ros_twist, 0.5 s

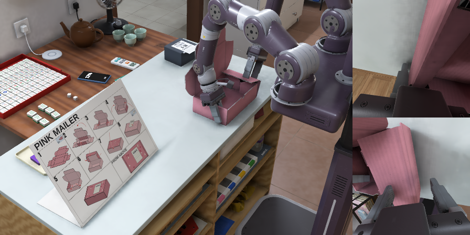R 363 -154 81, 3 48 -88, -3 -88 -48, 75. L 351 114 23, -43 7 -90, -4 -100 -6, 15. Base. Camera -316 1322 1074, 47 -64 -61, -81 -59 -1

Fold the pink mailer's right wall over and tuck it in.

right_twist: {linear: {x: 0.000, y: 0.032, z: 0.004}, angular: {x: 0.00, y: 0.01, z: 0.02}}
right_gripper: {position: 0.062}
left_twist: {linear: {x: 0.000, y: 0.000, z: 0.000}, angular: {x: 0.00, y: 0.00, z: 0.00}}
left_gripper: {position: 0.010}
cmd_vel: {linear: {x: 0.000, y: 0.000}, angular: {z: 0.000}}
